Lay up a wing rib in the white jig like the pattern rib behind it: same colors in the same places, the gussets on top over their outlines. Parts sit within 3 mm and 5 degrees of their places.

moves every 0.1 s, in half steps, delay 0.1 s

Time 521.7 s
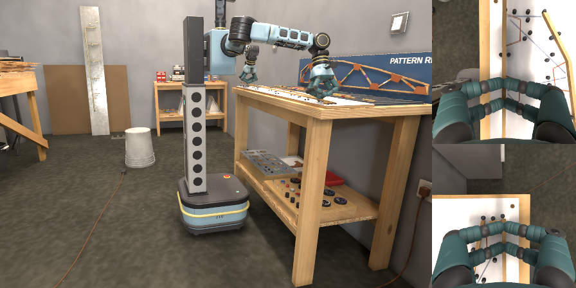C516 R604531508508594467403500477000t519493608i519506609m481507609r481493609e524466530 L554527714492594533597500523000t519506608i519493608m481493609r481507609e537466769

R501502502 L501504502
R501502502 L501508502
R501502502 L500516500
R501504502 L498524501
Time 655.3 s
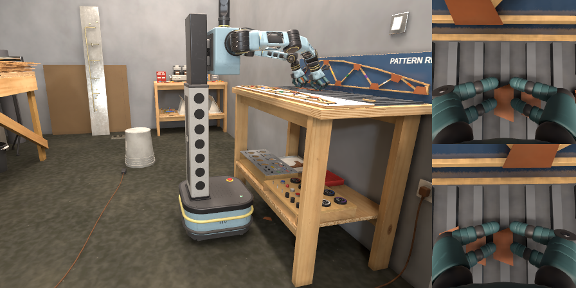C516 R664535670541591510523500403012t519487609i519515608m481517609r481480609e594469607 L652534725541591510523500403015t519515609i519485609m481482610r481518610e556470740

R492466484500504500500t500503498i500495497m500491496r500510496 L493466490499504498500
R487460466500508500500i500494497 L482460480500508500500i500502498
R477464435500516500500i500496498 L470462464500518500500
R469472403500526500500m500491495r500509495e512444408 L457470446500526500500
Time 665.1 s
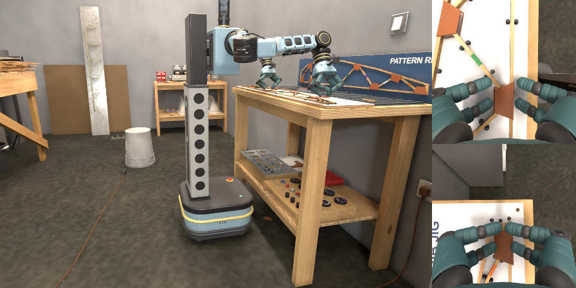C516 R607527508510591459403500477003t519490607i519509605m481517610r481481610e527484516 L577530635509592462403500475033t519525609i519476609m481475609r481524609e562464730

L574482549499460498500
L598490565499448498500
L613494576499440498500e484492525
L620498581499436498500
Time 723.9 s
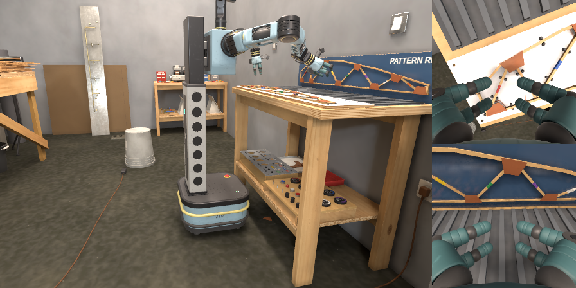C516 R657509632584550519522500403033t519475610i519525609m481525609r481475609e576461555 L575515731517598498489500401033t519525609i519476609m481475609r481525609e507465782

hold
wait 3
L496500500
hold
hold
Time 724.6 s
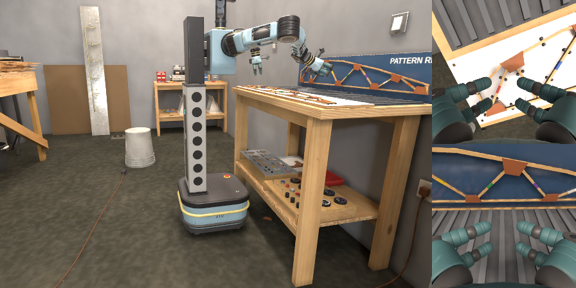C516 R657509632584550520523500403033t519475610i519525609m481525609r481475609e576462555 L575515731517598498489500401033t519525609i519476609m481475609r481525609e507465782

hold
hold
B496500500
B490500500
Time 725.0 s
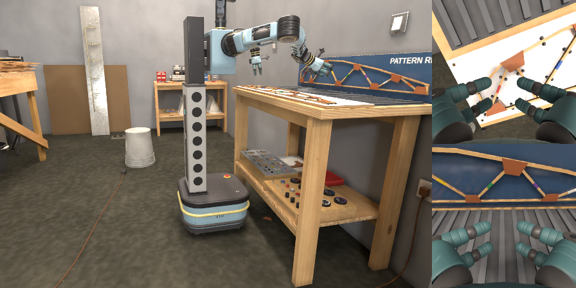C516 R657509632584550520523500403033t519475610i519525609m481525609r481475609e576462555 L575515732517598498489500401033t519525609i519476609m481475609r481525609e507465782

B483500500
L495496498 B475500500
B468500500
B461500500
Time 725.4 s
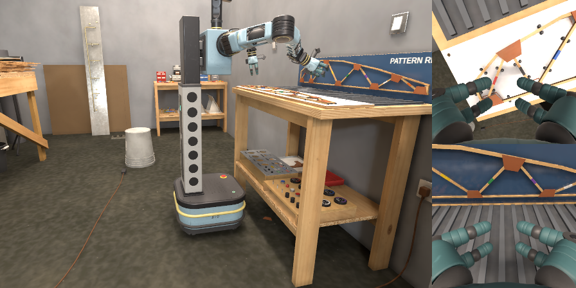C516 R649510630584550520523500403033t519475610i519525609m481525609r481475609e569462553 L567515730517598498489500401033t519525609i519476609m481475609r481525609e500465780

B455500500
B450500500
B445500500
B440500500
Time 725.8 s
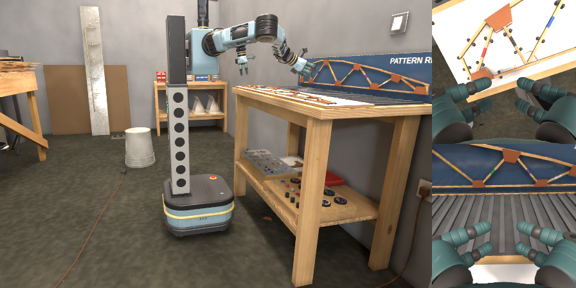C516 R629509625584550520523500403033t519475610i519525609m481525609r481475609e551462549 L547515725517598498489500401033t519525609i519476609m481475609r481525609e482465776

B436500500
B433500500
B430500500
B428500499
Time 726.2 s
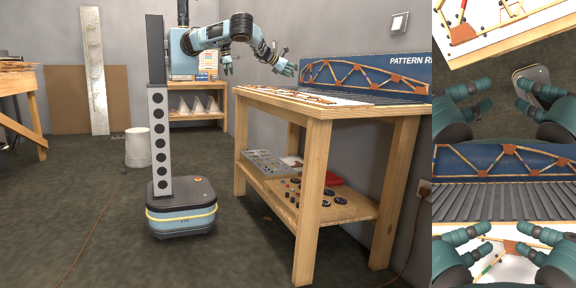C516 R602509619584550520523500403033t519475610i519525609m481525609r481475609e525462543 L520515718517598498489500401033t519525609i519476609m481475609r481525609e456465770

B427500499
B427500500
B427499500
B428499500
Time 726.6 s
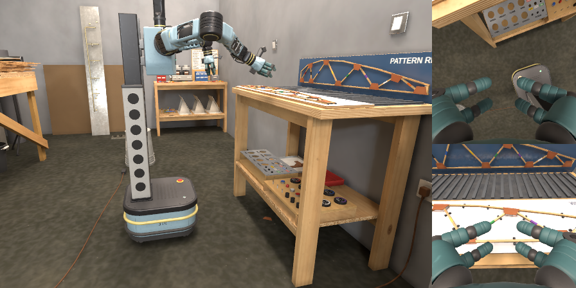C516 R571509611584550520523500403033t519475610i519525609m481525609r481475609e495462535 L490515711517598498488500401033t519525609i519476609m481475609r481525609e426465762

B430500500
B433500500
B437500500
B441500500
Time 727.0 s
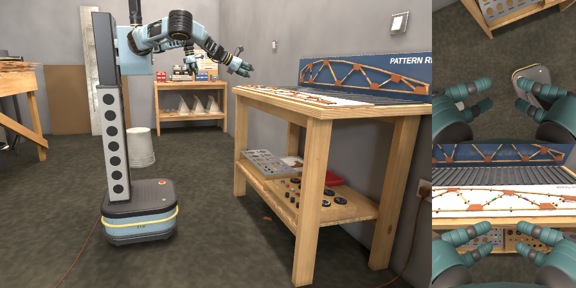C516 R542509604584550520523500403033t519475610i519525609m481525609r481475609e465462528 L461515704517598498488500401033t519525609i519476609m481475609r481525609e396465755

B445500500
B450500500
B456500500
B462500500
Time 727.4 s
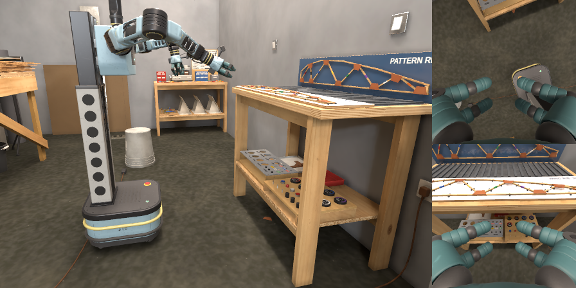C516 R520509599584550520523500403033t519475610i519525609m481525609r481475609e442462523 L438515698517598498488500401033t519525609i519476609m481475609r481525609e373465750

B468500500
B475500500
B483500500
B491500500
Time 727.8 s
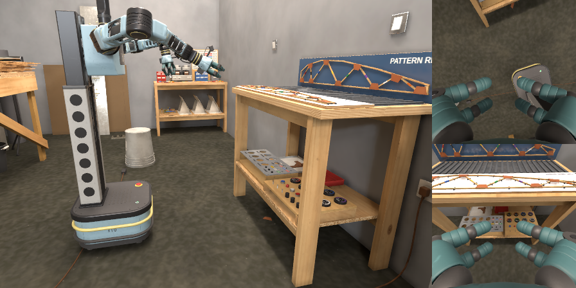C516 R508509596584550520523500403033t519475610i519525609m481525609r481475609e428462520 L426515696517598498488500401033t519525609i519476609m481475609r481525609e360465746

hold
hold
hold
hold
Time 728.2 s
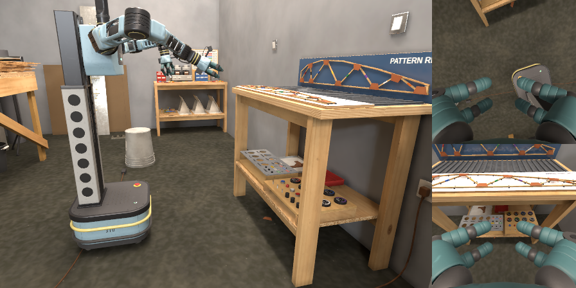C516 R507510596584550520523500403033t519475610i519525609m481525609r481475609e426462519 L425515695517598498488500401033t519525609i519476609m481475609r481525609e357465746

hold
hold
hold
hold
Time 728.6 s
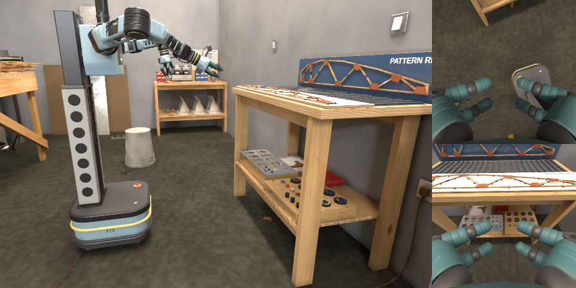C516 R507509595584550520523500403033t519475610i519525609m481525609r481475609e426462519 L425515695517598498488500401033t519525609i519476609m481475609r481525609e357465746

R497502499 L497502499
R497506499e501508502 L497506499e502508499
R497514499e501516502 L497514499e503518501
R497522499e501526502 L497522499e502526499
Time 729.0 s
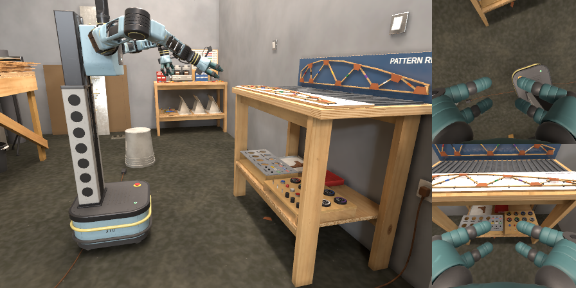C516 R507510595584550520523500403033t519475610i519525609m481525609r481475609e426462519 L425516695517598498488500401033t519525609i519476609m481475609r481525609e357465746

R499530498e501532502 L500532500e502532499
R499540498e501542502 L500540500e502540499
R497546499e501548502 L497546499e502548499
R498554501e503556501 L497554499e502556499
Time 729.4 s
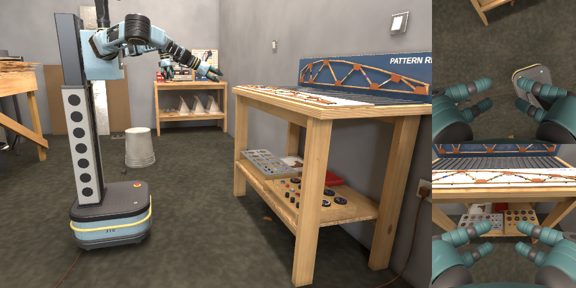C516 R507516595584550520523500403033t519475610i519525609m481525609r481475609e426467519 L425522695517598498488500401033t519525609i519476609m481475609r481525609e357470746

R498560501e504560503 L497562499e500558500
R498568501e504564503 L498570501e503560501
R499562498e504556503 L497562499e502556499
R499554498e501552502 L499554498e502552499
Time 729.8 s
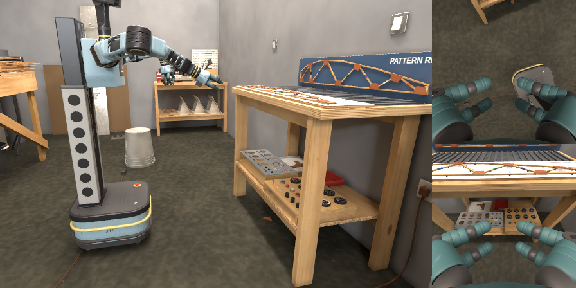C516 R507526596584550520523500403033t519475610i519525609m481525609r481475609e426477519 L425532695517598498488500401033t519525609i519476609m481475609r481525609e357480746

R497552499e501552502 L499552498e502552499
R497556499e501558502 L499556498e502556499
R497558499e501560502 L497558499e502560499
R499558498e501560502 L497558499e502560499
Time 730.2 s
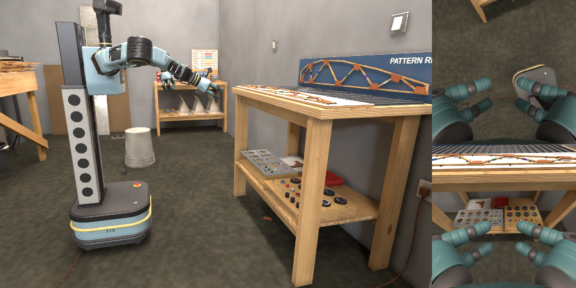C516 R507536595584550520523500403033t519475610i519525609m481525609r481475609e426486519 L425542695517598498488500401033t519525609i519476609m481475609r481525609e357489746

R499556498e501560502 L498556501e500560500
R497556499e501560502 L498556501e502560499
R497556499e501560502 L498558501e502560499
R498558501e501560502 L499560498e502560499
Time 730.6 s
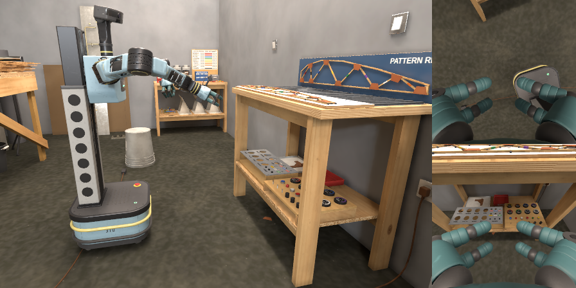C516 R507546595584550520523500403033t519475610i519525609m481525609r481475609e426496519 L425551695517598498488500401033t519525609i519476609m481475609r481525609e357499746

R500560500e501560502 L499560498e502560499
R500560500e501560502 L499560498e502560499
R497562499e501560502 L497560499e500560500
R497558499e501560502 L497558499e500560500
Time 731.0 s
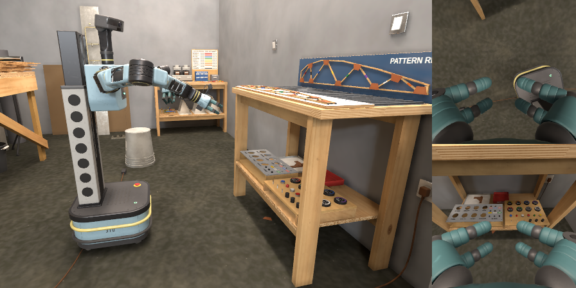C516 R507556595584550520523500403033t519475610i519525609m481525609r481475609e426506519 L425562695517598498488500401033t519525609i519476609m481475609r481525609e357509746

R497556499e501560502 L498558501e502560499
R499556498e501560502 L500558500e502560499
R499558498e501560502 L500560500e502560499
R500560500e501560502 L499560498e502560499
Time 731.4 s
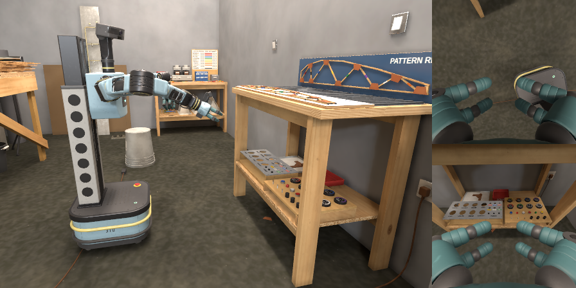C516 R507566595584550520523500403033t519475610i519525609m481525609r481475609e426516519 L425571695517598498488500401033t519525609i519476609m481475609r481525609e357519746

R498560501e501560502 L497558499e500560500
R498558501e501560502 L497558499e500560500
R497558499e500560500 L498558501e500560500
R497556499e500560500 L500556500e502558499
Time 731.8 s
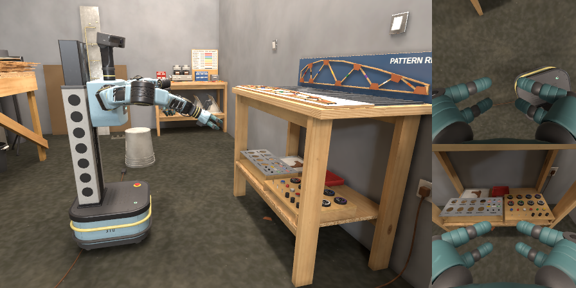C516 R507576595584550520523500403033t519475610i519525609m481525609r481475609e426526519 L425581695517598498488500401033t519525609i519476609m481475609r481525609e357529746

R499558498e500560500 L500558500e502560499
R499560498e501560502 L499560498e502560499
R500560500e501560502 L497560499e500560500
R498558501e501560502 L497558499e500560500
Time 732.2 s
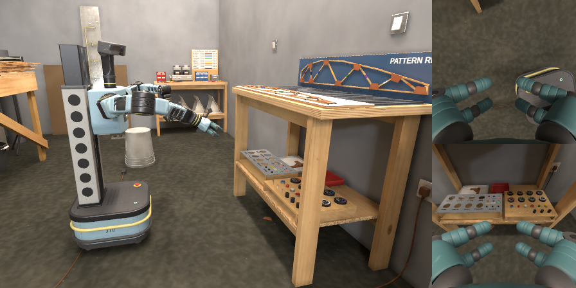C516 R507586595584550520523500403033t519475610i519525609m481525609r481475609e426536519 L425591695517598498488500401033t519525609i519476609m481475609r481525609e357539746

R498558501e501560502 L497558499e500560500
R497556499e500560500 L498558501e502560499
R499558498e500560500 L500558500e502560499
R499558498e500560500 L500558500e502560499
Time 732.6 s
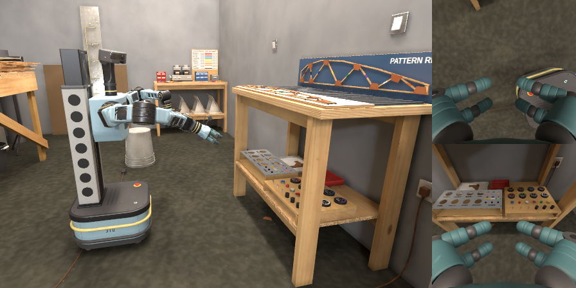C516 R506596595584550520523500403033t519475610i519525609m481525609r481475609e426546519 L425601695517598498488500401033t519525609i519476609m481475609r481525609e357549746

R500556500e501558502 L499556498e502558499
R500550500e500556500 L499550498e502558499
R498542501e500552500 L497542499e502552499
R497534499e500542500 L498534501e500542500
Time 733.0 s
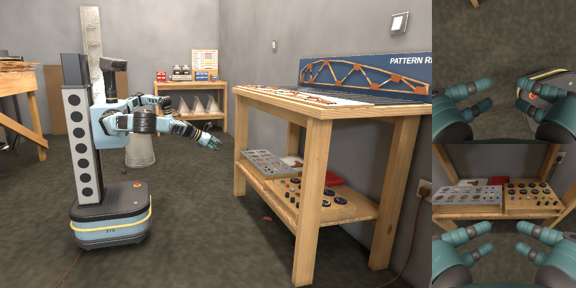C516 R507605595584550520523500403033t519475610i519525609m481525609r481475609e426555519 L425610695517598498488500401033t519525609i519476609m481475609r481525609e357558746

R497526499e500530500 L498526501e500530500
R499518498e501518502 L500520500e504518498
Re501510502
hold
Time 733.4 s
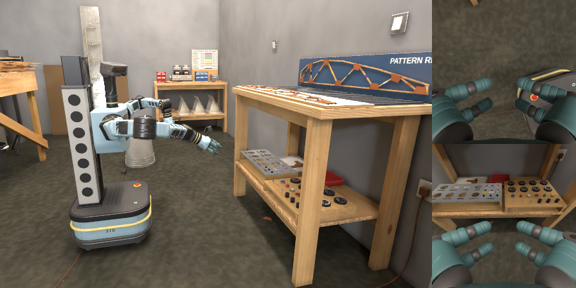C516 R507609595584550520523500403033t519475610i519525609m481525609r481475609e426561519 L425615695517598498488500401033t519525609i519476609m481475609r481525609e357564746

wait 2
R498502501 L498502501
R498510501e501512502 L498510501e500512500
R498522501e501524502 L498522501e500524500
R499538498e500540500 L499536498e502540499
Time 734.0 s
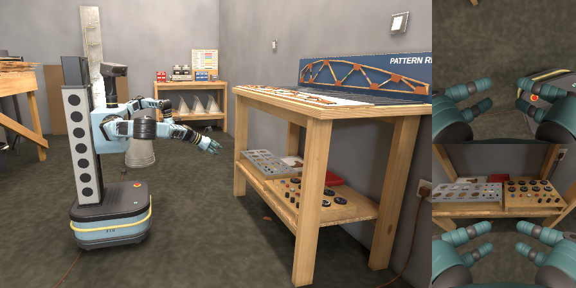C516 R507610595584550520523500403033t519475610i519525609m481525609r481475609e426562519 L425616695517598498488500401033t519525609i519476609m481475609r481525609e357565746

R499550498e500552500 L499550498e502552499
R499562498e503562501 L499562498e502560499
R500572500e504564503 L498572501e500564500
R500568500e504562503 L498568501e500562500
